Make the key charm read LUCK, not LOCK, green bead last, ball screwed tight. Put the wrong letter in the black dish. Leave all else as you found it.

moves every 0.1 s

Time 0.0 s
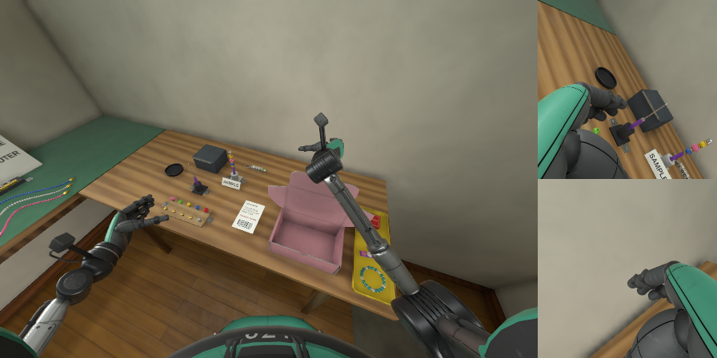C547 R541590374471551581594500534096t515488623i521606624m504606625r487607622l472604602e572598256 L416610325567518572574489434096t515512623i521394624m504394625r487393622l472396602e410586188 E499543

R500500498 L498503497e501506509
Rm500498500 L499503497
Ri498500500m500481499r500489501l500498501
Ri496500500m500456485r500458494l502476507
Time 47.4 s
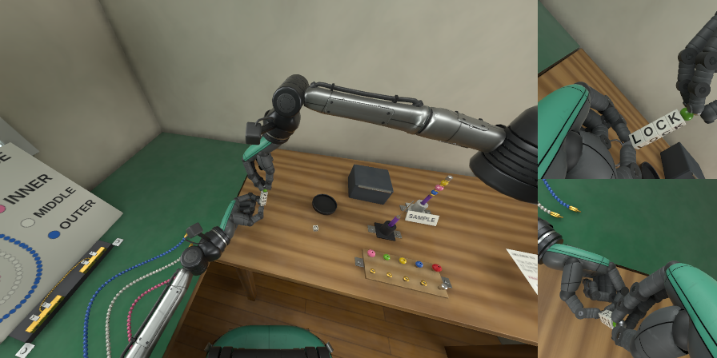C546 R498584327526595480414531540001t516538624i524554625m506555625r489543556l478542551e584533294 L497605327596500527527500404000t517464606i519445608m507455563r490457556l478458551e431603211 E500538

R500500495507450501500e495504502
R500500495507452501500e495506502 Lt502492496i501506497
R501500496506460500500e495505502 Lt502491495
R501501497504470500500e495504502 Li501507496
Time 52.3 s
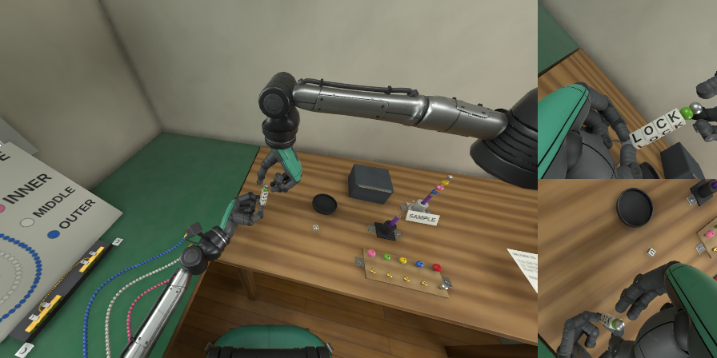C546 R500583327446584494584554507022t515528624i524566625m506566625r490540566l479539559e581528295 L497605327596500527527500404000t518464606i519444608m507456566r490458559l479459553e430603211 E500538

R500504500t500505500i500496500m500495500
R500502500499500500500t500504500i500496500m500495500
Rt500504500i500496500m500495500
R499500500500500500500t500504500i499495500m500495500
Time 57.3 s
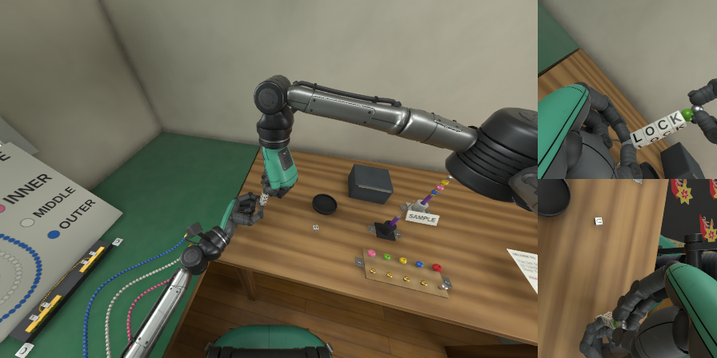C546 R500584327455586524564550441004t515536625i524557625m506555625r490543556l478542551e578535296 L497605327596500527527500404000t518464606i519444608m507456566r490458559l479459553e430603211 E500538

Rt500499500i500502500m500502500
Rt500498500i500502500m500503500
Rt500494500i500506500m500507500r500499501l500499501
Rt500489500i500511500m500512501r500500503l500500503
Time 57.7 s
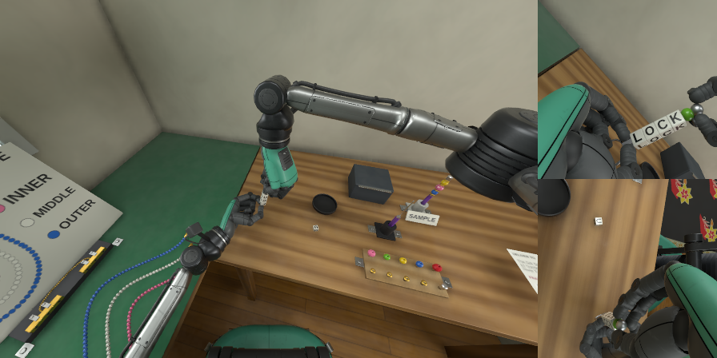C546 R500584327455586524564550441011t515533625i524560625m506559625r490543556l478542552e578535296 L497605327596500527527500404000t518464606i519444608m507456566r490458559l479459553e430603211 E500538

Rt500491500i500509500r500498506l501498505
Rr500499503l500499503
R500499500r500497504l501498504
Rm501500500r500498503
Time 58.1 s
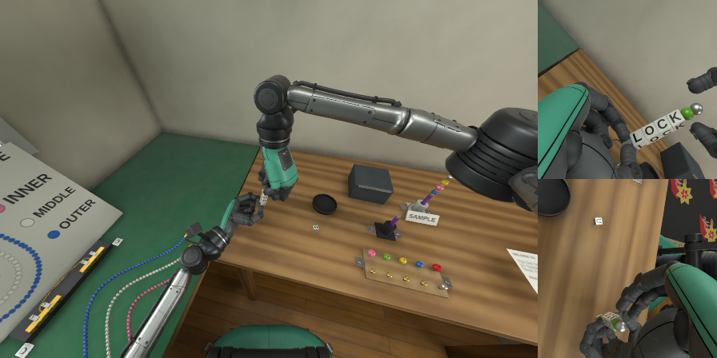C546 R500584327455586524564550441029t515525625i524569625m506569626r490540562l478539557e578535296 L497605327596500527527500404000t518464606i519444608m507456566r490458559l479459553e430603211 E500538

R500499500500502500500r500499503l501499503
R500495499498511500500r500500502
R500490499497523500500
R499491498495537499500r500501501
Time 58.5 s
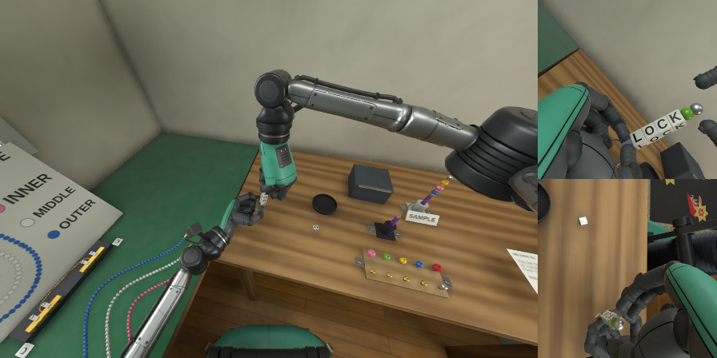C546 R500581327462587532548548426029t515524625i524569625m507569626r490539565l479539559e578535296 L497605327596500527527500404000t518464606i519444608m507456566r490458559l479459553e430603211 E500538

R497494498494547499500r500501501e498498501
R496497498493552499500e499498500
R496498499492553499500
R496499499492553499500
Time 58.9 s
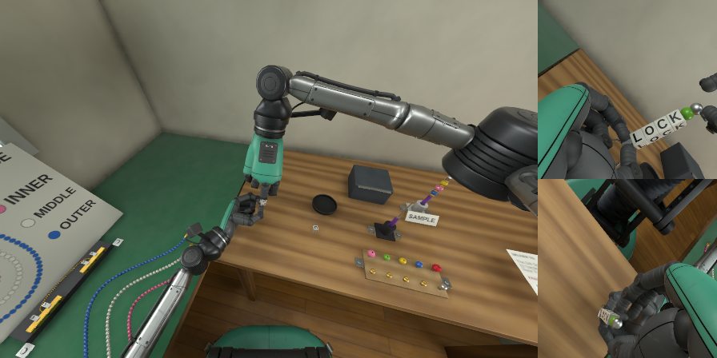C546 R499581327492592539484538409029t515524625i524569625m507569626r490540566l479539559e577535297 L497605327596500527527500404000t518464606i519444608m507456566r490458559l479459553e431603211 E500538

R496500500492553499500e504500499
R497500502493553499500e506497499
R497500503493553499500
R497499502493553499500
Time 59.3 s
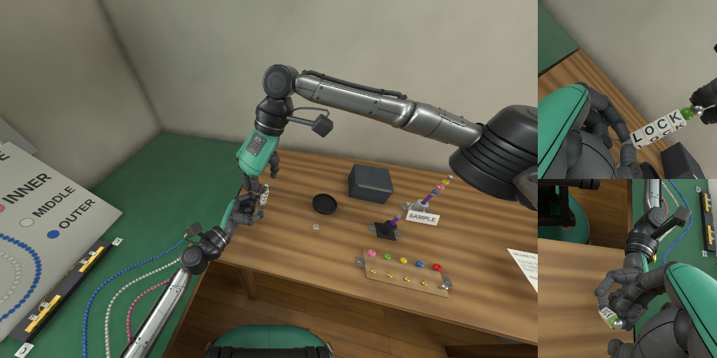C546 R499581327521595524424531442029t515524625i524569625m507569626r490540566l479539559e579535296 L497604327596500527527500404000t518464606i519444608m507456566r490458559l479459553e430603211 E500538

R498499503493553499500e508495497
R499500503493553499500
R500500504493554499500
R500500504493554499500
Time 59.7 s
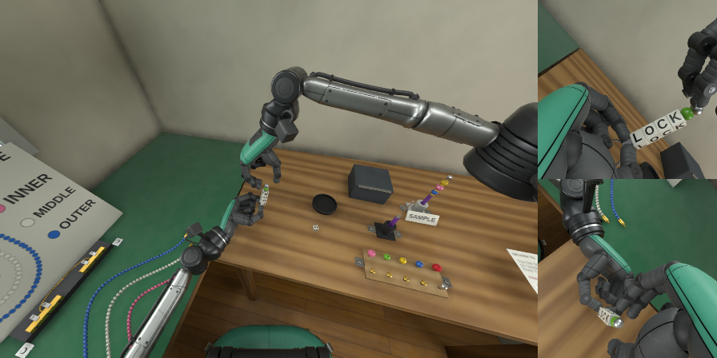C546 R499581327529595493405530510029t515524625i524569625m507569626r490540566l479539559e582533295 L497605327596500527527500404000t518464606i519444608m507456566r490458559l479459553e430603211 E500538

R500500504493553499500e507491497
R501500503493553499500e507489497
R502500503493553499500
R503501502492553499500
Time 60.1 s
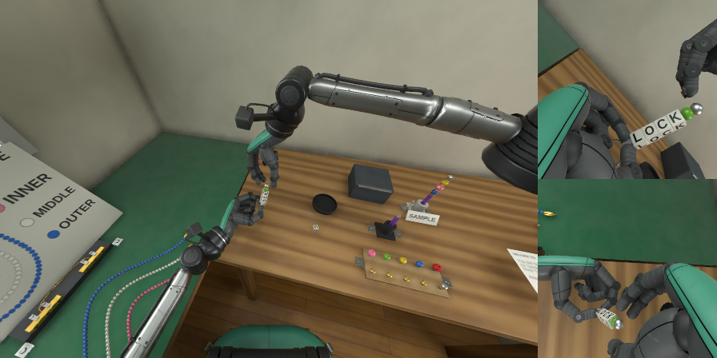C546 R499581327514592465438536570029t515524625i524569625m507569626r490540566l479539559e585530294 L497605327596500527527500404000t518464606i519444608m507456566r490458559l479459553e430603211 E500538

R504500502492554498500e503492498
R504500501492554498500e500490499
R503500501493553498500e498490500
R503501500493553499500
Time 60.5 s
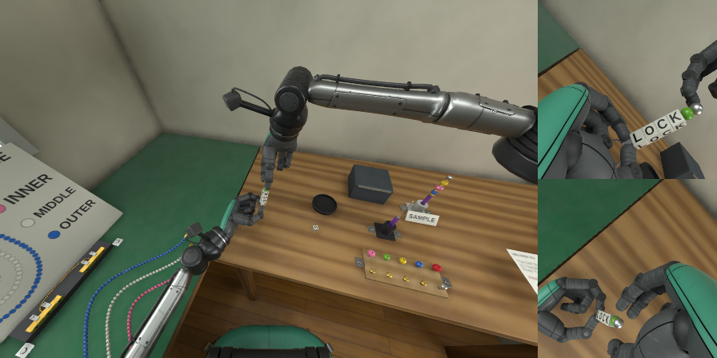C546 R499581328483588455504546589029t515524625i524569625m507569626r490540566l479539559e586527293 L497605327596500527527500404000t518464606i519444608m507456566r490458559l479459553e431603211 E500538

R503501499493553498500
R504500499493553498500
R503500498492553498500e494495502
R503500497492554499500
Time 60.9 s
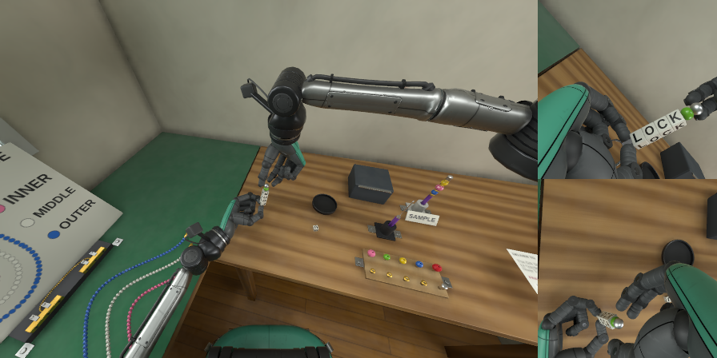C546 R500581328455584471564553555029t515524625i524569625m507569626r490540566l479539559e584525294 L497605327596500527527500404000t518464606i519444608m507456566r490458559l479459553e430603211 E500538

R502500496493552499500
R501501496494542499500
R500500498495531499500e494498502
R500500499497517499500
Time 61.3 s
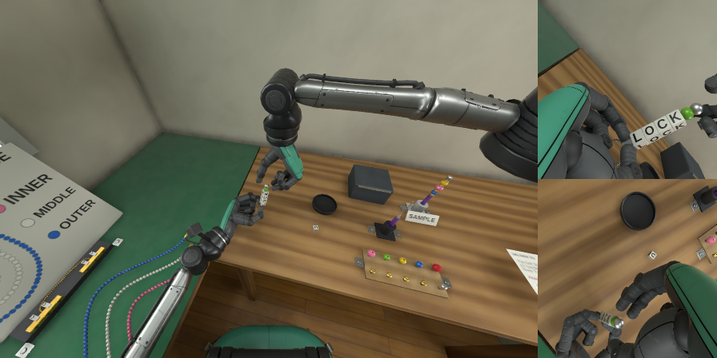C546 R500582327446584493583555508029t515524625i524569625m507569626r490540566l479539559e582525295 L497605327596500527527500404000t518464606i519444608m507456566r490458559l479459553e431603211 E500538

hold
hold
hold
R500504500t500506500i500495500m500494500
R500507500
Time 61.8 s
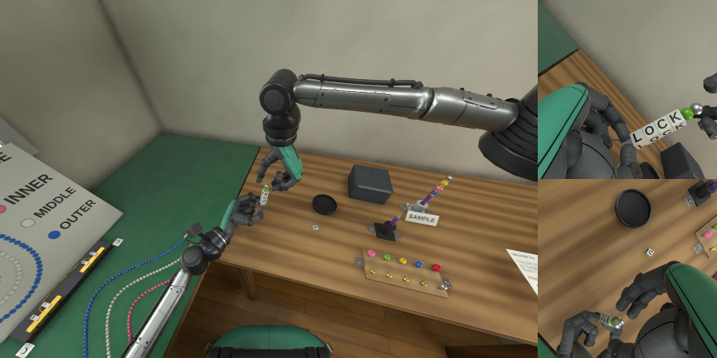C546 R500582327446584494584554507027t515526625i524568625m507567626r490540566l479539559e581525295 L497605327596500527527500404000t518464606i519444608m507456566r490458559l479459553e431603211 E500538

R500507500t500506500i500495500m500494500
R500504500t500505500i500495500m500494500
Rt500505500i500495500m500494500
Rt500505500i500495500m500494500
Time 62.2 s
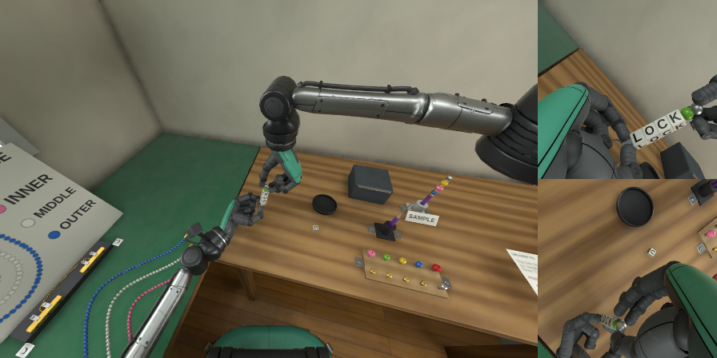C546 R500585327446584493584554507012t515533625i524561625m507559626r490540566l479539559e581526295 L497605327596500527527500404000t518464606i519444608m507456566r490458559l479459553e431603211 E500538

Rt500505500i499495500m500494500
Rt500501500i499495500m500499500
Ri500495500
Rt500505498i500499499m499496498
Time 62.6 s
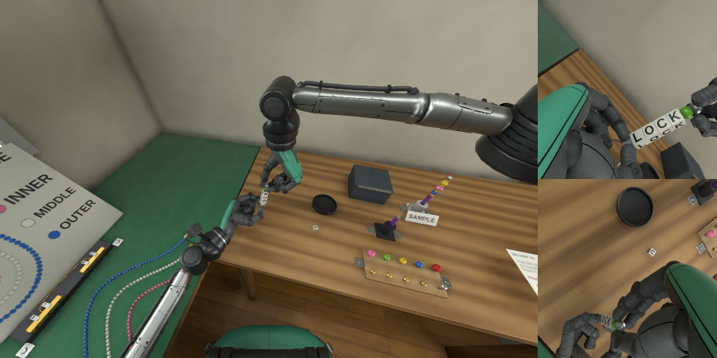C546 R500585327446584493584554507007t515534625i524556626m507556626r490540566l479539559e581526295 L497605327596500527527500404000t518464606i519444608m507456566r490458559l479459553e431603211 E500538

Rt501510497i499498499m499494498r500500498l500501498
Rt501508498i499500499m500495498r500500497 Lt500497499i500503498m500500501l500500501
Ri499497499m500498499r500500497l501500497
Rr500500497l501500498
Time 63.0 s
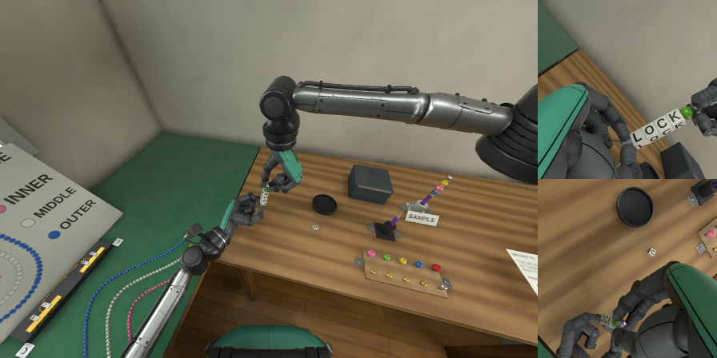C546 R500585327446584494584554507004t515537624i524557626m506554625r490540563l479539557e581526295 L497605327596500527527500404000t518464606i519444608m507456567r490458559l478459554e431603211 E500538

R500500500500498500500t500507498i499495498m500497499l500501498
R500500501502489501500t500508498r500500497l500501498
R499500502503477501500l500501498
R498500502505463501500r500501497l500501498
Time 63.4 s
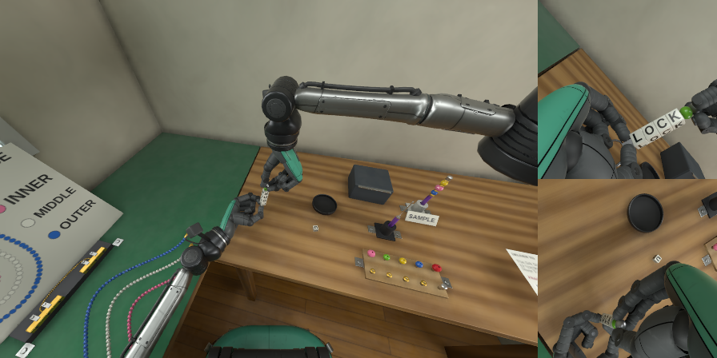C546 R500585328447584486581555522003t515537625i524557625m506553625r490540560l479540554e582527295 L497605327596500527527500404000t518464606i519444608m507456567r490458559l478459554e431603211 E500538

R498500503507453501500t500509497l500501498e505498498
R497499503508448502500r500501498l500501498
R497499502508447502500t500510496i499494498r500501498
R496499501508447501500t500511496i499493498m499496498l500500499
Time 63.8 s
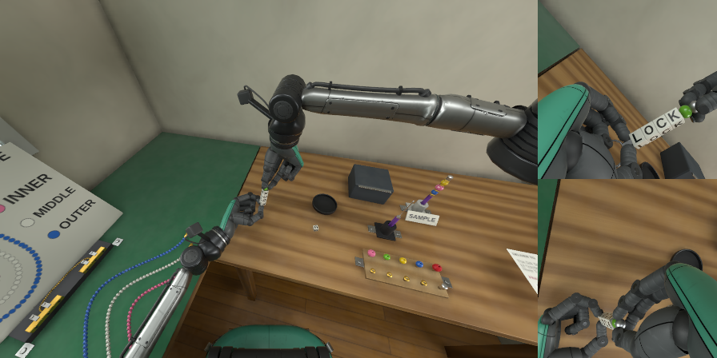C546 R499584328464585462543551574003t515537624i524557625m506554625r490542557l478542552e585527294 L497605327596500527527500404000t518464606i519445608m507456567r490458559l478459554e431603211 E500538

R496499501508447501500r500501499e505502498
R496499500508447502500t501511497e503502499
R496499499508447502500m500496498e503505499
R497499498507447501500r499501499e501507500
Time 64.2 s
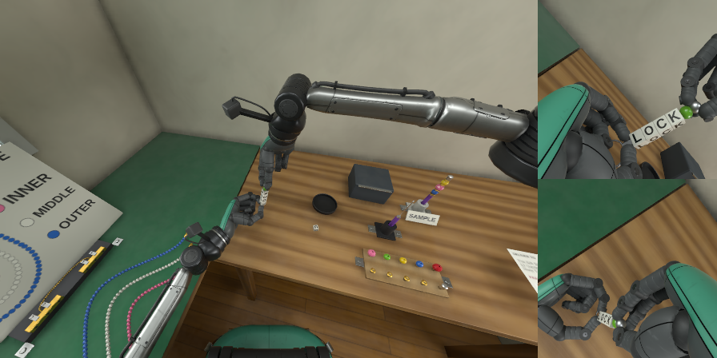C546 R499584328496590456476542588002t514538624i524557625m506553625r490542556l478541551e586528293 L497605327596500527527500404000t518464606i519445608m507456567r490458559l478459554e430603211 E500538

R497499498507447501500
R497500497508446502500
R497500496508446502500e498507501
R499499496508447502500e495505502
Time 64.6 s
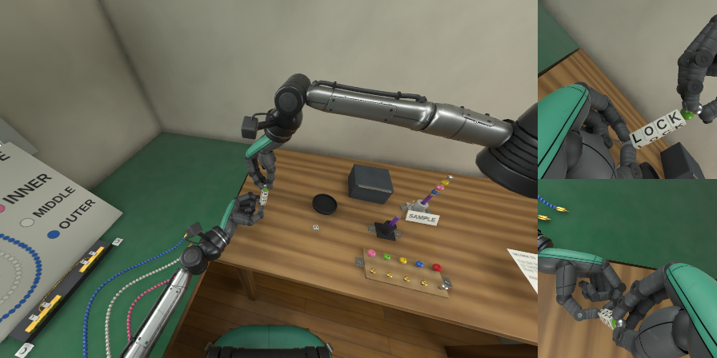C546 R498584327523594474419533549002t514538624i524557625m506553625r489543556l478541551e584532294 L497605327596500527527500404000t517464606i519445608m507456567r490458559l478459554e430603211 E500538

R500499496507447501500i498492497e493506503
R500500495507447501500e492507503
R500500496507446502500e492506503
R501500496508446502500e492504503
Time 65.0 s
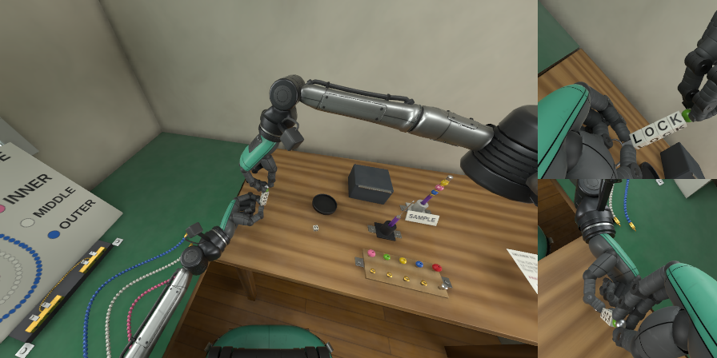C546 R499584327528596506406529481002t514538624i524556625m506553625r489543556l478541551e582534295 L497605327596500527527500404000t517464606i519444608m507456567r490458559l478459554e431603211 E500538

R502500496508447501500e492504503
R503500497508447501500t502509497i498494498m500498499e493503502
R504500498507447501500t502510496i498493497m500497499
R504500498507447501500t502511496
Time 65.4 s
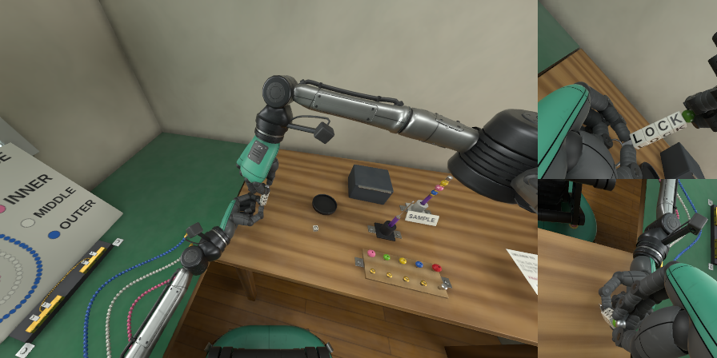C546 R499584327510594533445533424002t515537624i524557625m506553625r489543556l478541551e579536296 L497605327596500527527500404000t517464606i519444608m507456567r490458559l478459554e431603211 E500538

R504500499507447501500t501511496e496500502
R504500500507446501500e498497501
R504500501508446501500e498497501
R504500501508447501500e500497500
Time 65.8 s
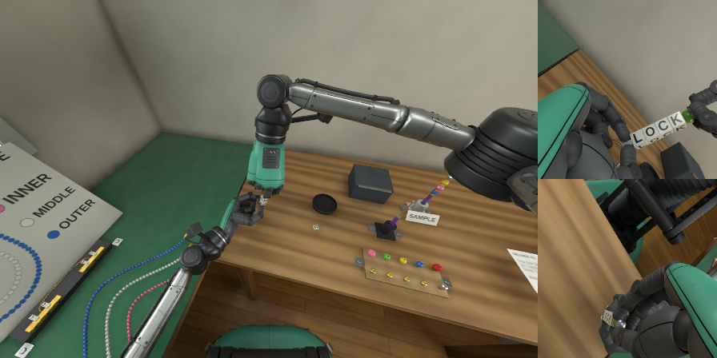C546 R500584327478590539512542410002t515538624i524557625m506553625r489543556l478541551e578535296 L497605327596500527527500404000t517464606i519445608m507456567r490458559l478459554e430603211 E500538

R504501501507449501500e501498500
R502500502506458501500e501498500
R501500502504469500500
R501499501502483500500t501509497m500498499
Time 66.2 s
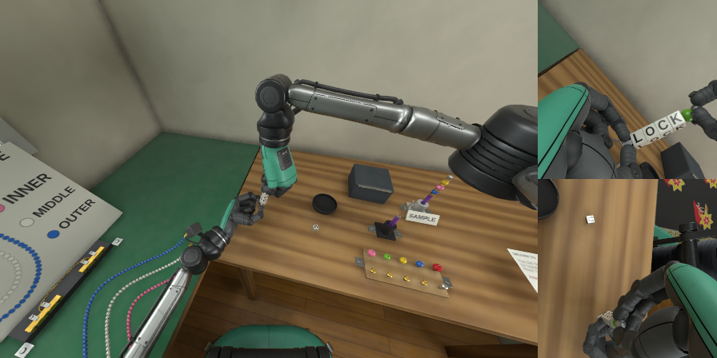C546 R500584327456586526560549437002t515538624i524557625m506553625r489543556l478541551e578534296 L497604327596500527527500404000t517464606i519445608m507456567r490458559l478459554e430603211 E500538

Rt501507498m500499499 Lt501496498i500502500
hold
Ri498493498
R500500500t501506499i499495499m500499500
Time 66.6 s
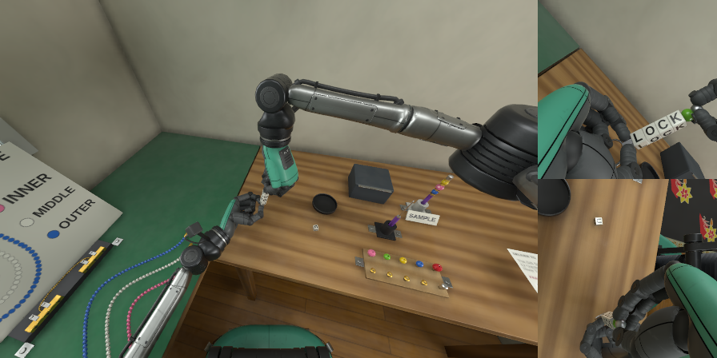C546 R500584327455586524563550441003t515537624i524557625m506553625r489543556l478541551e579534296 L497604327596500527527500404000t518463606i519444609m507456567r490458559l478459554e430603211 E500538

Rt500502499i500498499
Rt500500499i500500499m500501500
Rt500499500i500501500
Rt500498500i500502500m500502500
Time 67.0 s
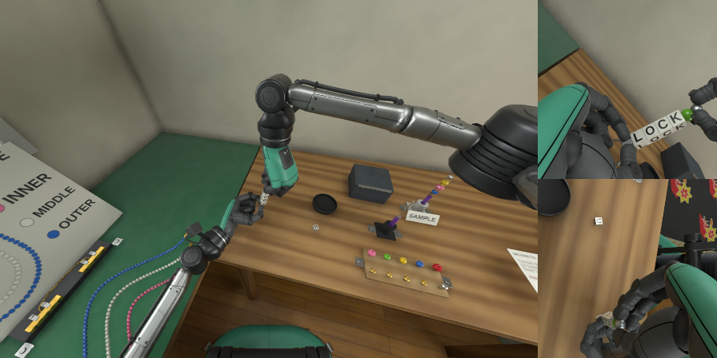C546 R500584327455586524563550441005t515536624i524558625m506554625r489543556l478541551e579534296 L497604327596500527527500404000t518463606i518444609m507456567r490458559l478459554e430603211 E500538

Rt500498500i500502500m500503500
Rt500495500i500506500m500508500r500499501l500499501
Rt500490500i500511500m500513500r500499502l501499504
Ri500508500m500511500r500498506l501499503
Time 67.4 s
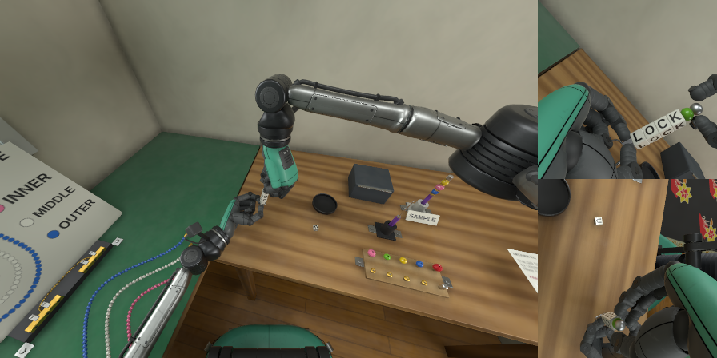C546 R500584327455586524563550441018t514531624i524565625m506562625r490542557l478541553e579534296 L497604327596500527527500404000t518463606i518444609m507456567r490458559l478459554e430603211 E500538

Rr500499504l501498503
Rr500499507l501499504
Rl500499504
R500499500500502500500r500499503l500500503
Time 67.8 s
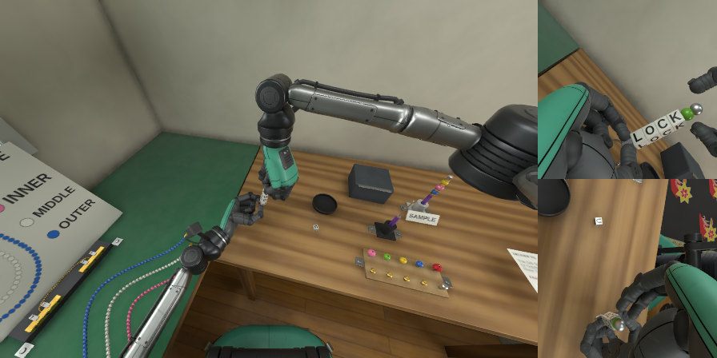C546 R500584327455586524563550441029t514525624i524569625m506569625r490540565l479539558e579534296 L497604327596500527527500404000t518463606i518444609m507456567r490458559l478459554e430603211 E500538

R500495499499511499500r500500501
R500490499497522499500r500500501
R499490499495536499500t501500500l501500501
R498494498494547499500e499498500
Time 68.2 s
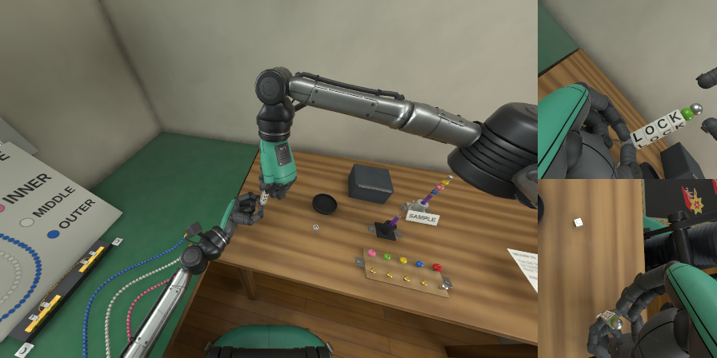C546 R500581327465588533543546422029t515525624i524569625m506569625r490540566l478539559e578534296 L497604327596500527527500404000t518463606i518444609m507456567r490458559l478459554e430603211 E500538

R497498498493552499500e500498500
R496499499493553499500
R496500499492553499500
R496499500493553499500e505499498
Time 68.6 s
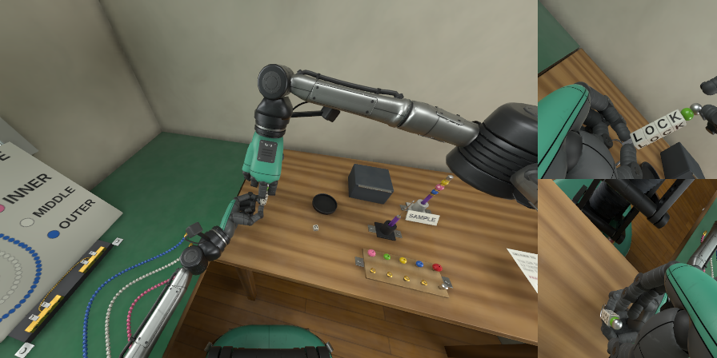C546 R500581327497592539476537410029t515525624i524569625m506569625r490540566l479539560e578534296 L497605327596500527527500404000t518463606i518444609m507456567r490458559l478459554e430603211 E500538

R496499501493554499500e506497498
R497499502493554499500e506497498
R497500502493553499500
R498499503493553499500
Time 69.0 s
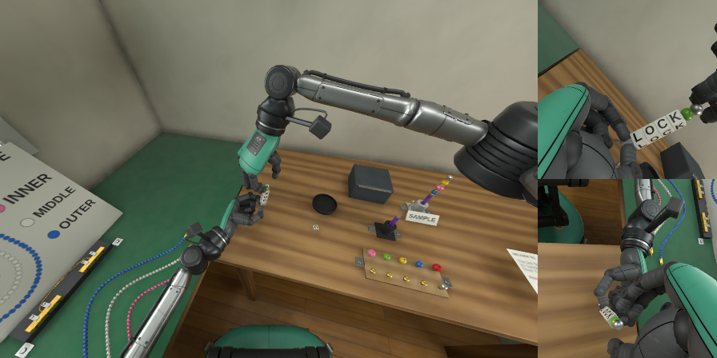C546 R499581327523595520419531450029t515525624i524569625m506569625r490540566l479539560e580533296 L497605327596500527527500404000t518463606i518444609m507456567r490458559l478459554e430603211 E500538

R498500503493553499500e508494497
R499500504493553499500
R500500504493553499500
R501500504493554499500e509492496
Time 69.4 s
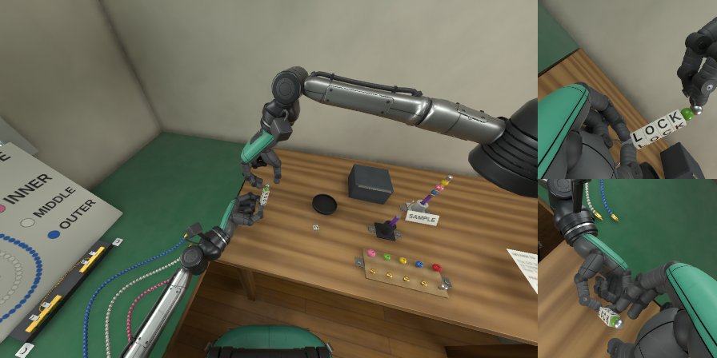C546 R499581327529595488407531518029t515525624i524569625m506569625r490540566l479539560e583531294 L497605327596500527527500404000t518463606i518444609m507456567r490458559l478459554e430603211 E500538

R501500503493554499500e508490496
R501500503493553499500
R502500503493553499500
R504501503493553499500e503491498 Lt501497498i501503498
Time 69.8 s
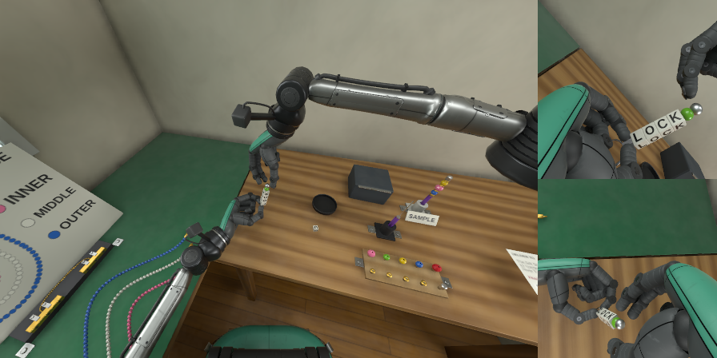C546 R499581328511592462445537575029t515525624i524569625m506569625r490540566l479539560e586528293 L497605327596500527527500404000t518463606i518444609m507456567r490458559l478459554e431603211 E500538

R504501502493553498500e501490499
R504500501493554498500e498491500
R503500500493554499500e496493501
R503500499493553499500
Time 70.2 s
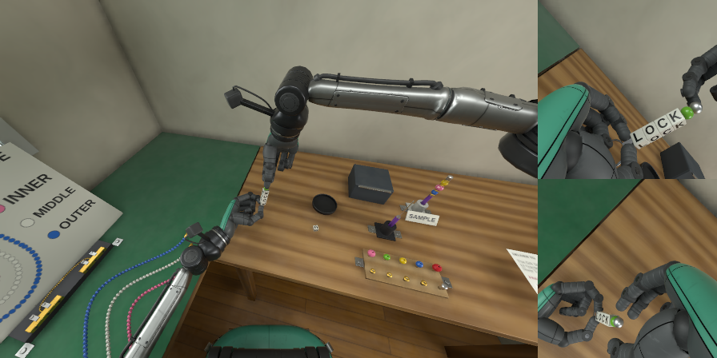C546 R500581328479588457513547588029t515525624i524569625m506569625r490540566l479539560e586524293 L497605327596500527527500404000t518463606i519444608m507456567r490458559l478459554e430603211 E500538

R503501498492553499500
R503500498492553499500e494496502
R503501497492553498500
R502500497493552498500
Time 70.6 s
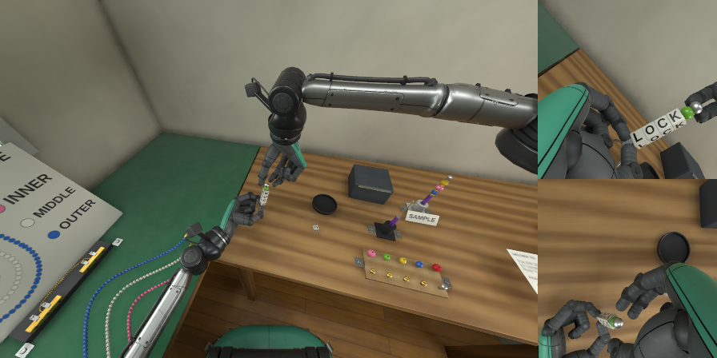C546 R500582328452584475569554548029t515525624i524569625m506569625r490540566l479539560e583523294 L497605327596500527527500404000t518463606i519444608m507456567r490458559l478459554e430603211 E500538

R502500497494543499500
R501500498495531499500e494497502
R500500499497516499500
hold
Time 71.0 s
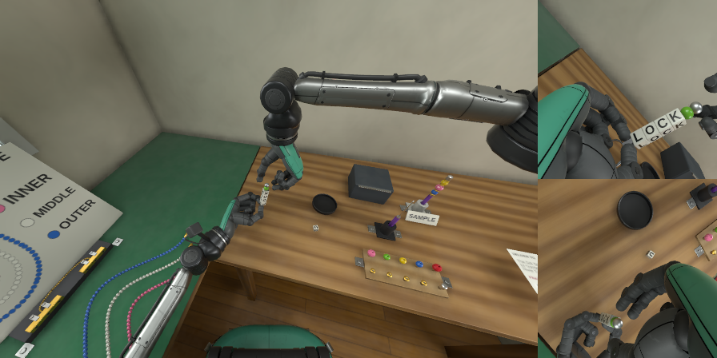C546 R500582328446584493584554508029t515525624i524569625m506569625r490540566l479539560e581522294 L497605327596500527527500404000t518463606i519444608m507456567r490458559l478459554e430603211 E500538

R500500500500501500500
hold
hold
R500503500499499500500t500502500i500497500m500497500
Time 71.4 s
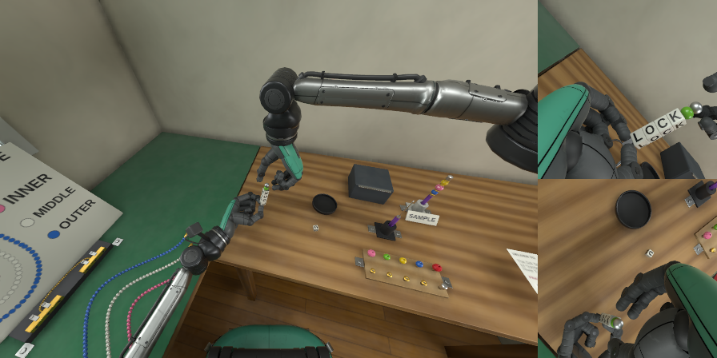C546 R500582328446584494584554507029t515525624i524569625m506569625r490540566l479539560e581522294 L497605327596500527527500404000t518463606i519444608m507456567r490458559l478459554e430603211 E500538

R500507501t500504500i500495500m500495500
R500507501499500500500t500504500
R499504500t500504500i500495500m500495500
Rt500504500i500495500m500495500
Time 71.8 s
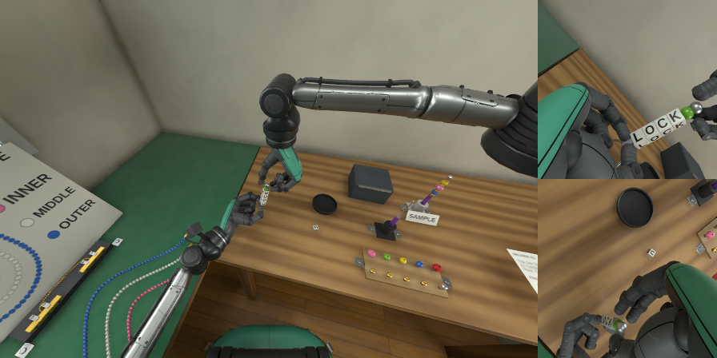C546 R500584328446584493584554506018t515530624i524563625m506562625r490540566l479539560e581524295 L497605327596500527527500404000t518463606i519444608m507456567r490458559l478459554e430603211 E500538

Ri500495500m500495500
Rt500504500i500495500m500495500
Rt500504500i500495500m500495500
Rt499504500i500495500m500495500
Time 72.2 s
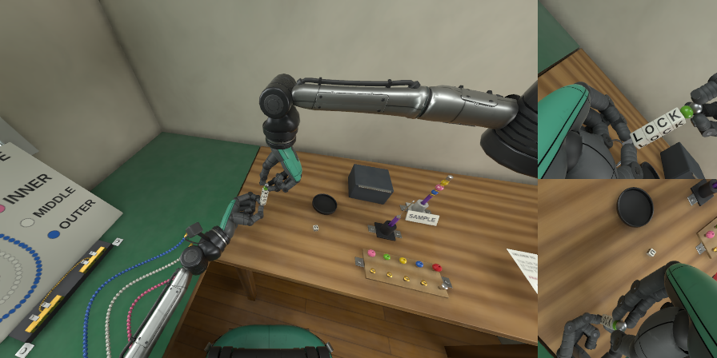C546 R500584328446584493584554506007t516534624i524557626m506556626r490540566l479539560e581524295 L497605327596500527527500404000t518463606i519444608m507456567r490458559l478459554e430603211 E500538

Rt499504500i499494500m500495500
Rt499500500m500499500
Rt500505498i499498499m500498498r500500499l500500499
Rt501509497i499498498m500497497r500500497l500500497
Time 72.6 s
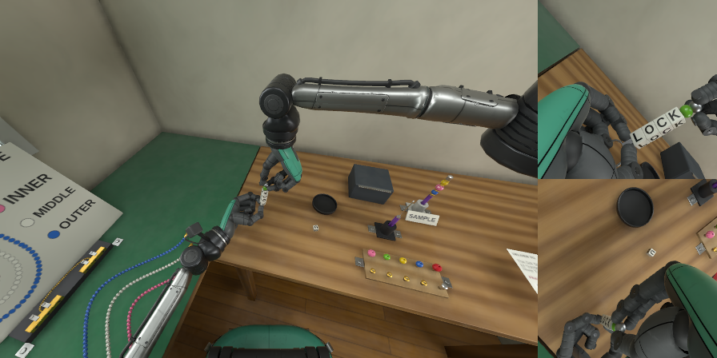C546 R500584328446584493584554506005t515534624i524554626m506555625r490540566l479539559e581524295 L497605327596500527527500404000t518464606i519444608m507456567r490458559l478459554e430603211 E500538

Rt501507498i500500499m500498499
R500500500500498500500t501508498i499496499m500497499r500500497l501500497
R500500501501489500500t500508498m500496499r500500497l501501497
R499500502503477501500i499494498
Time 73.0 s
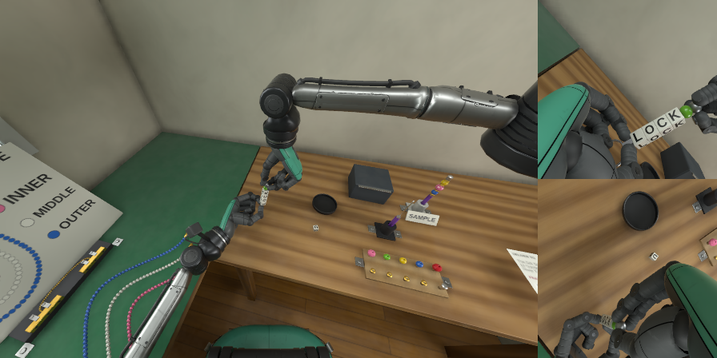C546 R500584328447584488583554516004t516535624i524555626m506554625r490540562l479540555e581524295 L497605327596500527527500404000t518464606i519445608m507456567r490458559l478459554e430603211 E500538

R498500503505463502500t500508498r500500497l500501498
R498500503507453502500r500501497l500500498e508501497
R498500502507448502500t500510497l500501498
R497499502507447502500t501511497r500501498l500501498
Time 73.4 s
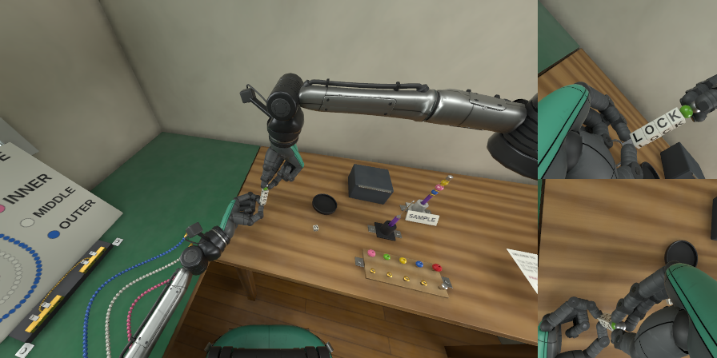C546 R499584328462585463551553568003t515535624i524554625m506553625r490541559l479541553e583525294 L497605327596500527527500404000t518464606i519445608m507456567r490458559l478459554e430603211 E500538

R496499501507447502500t501512496i498495498r500501498e505502498
R496499501508447503500i498494498m500496498l500501499e505502498
R496499499508447503500r500501498l500501499e504506499
R496500498508447502500e502507500
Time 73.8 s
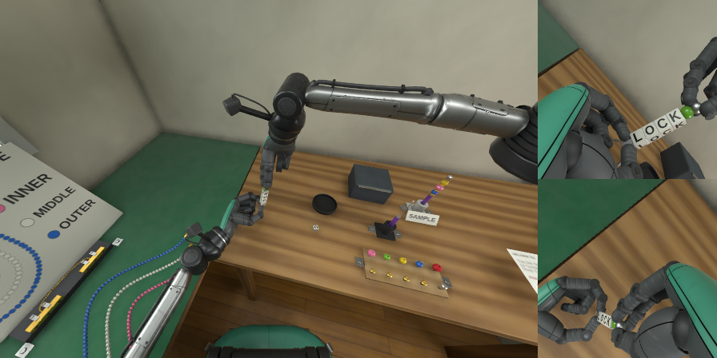C546 R499584328492588454485545588002t516536624i524554626m506554625r490542556l478542551e585526293 L497605327596500527527500404000t518464606i519445608m507456567r490458559l478459554e430603211 E500538

R496499498507447502500r500501499e501507500
R497499498507446502500e498507501
R497500497507446503500
R498500496507447503500
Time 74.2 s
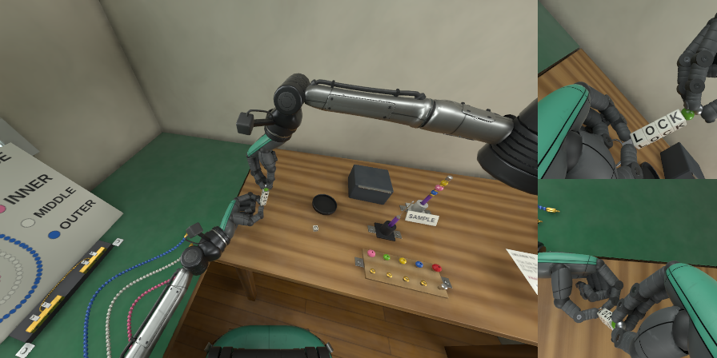C546 R499584328521593469424535555002t516536624i524554626m506554625r490543556l478542551e584530294 L497605327596500527527500404000t518464606i519445608m507456567r490458559l478459554e431603211 E500538

R499500495507447502500
R500499496508447502500e494506503
R500500496507447503500e493504503
R501500496507446503500e493505503
